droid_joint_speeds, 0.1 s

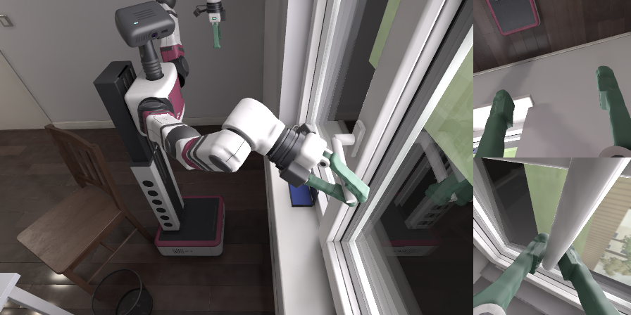R joints 85 74 26 -140 66 -104, 581 -627 1338, 82 -39 -42, 33 -28 90, 8. L joints 16 147 100 -32 97 -170, 274 289 1269, 0 0 -100, 0 100 0, 100. Torso joints 749. Camera 412 -875 1675, -6 71 -70, 100 2 -6

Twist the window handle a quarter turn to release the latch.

[0.02, -0.01, 0.13, -0.15, -0.02, -0.10, 0.99, 0.01, -0.01, 0.01, -0.01, 0.01, 0.01, 0.00, 0.000]
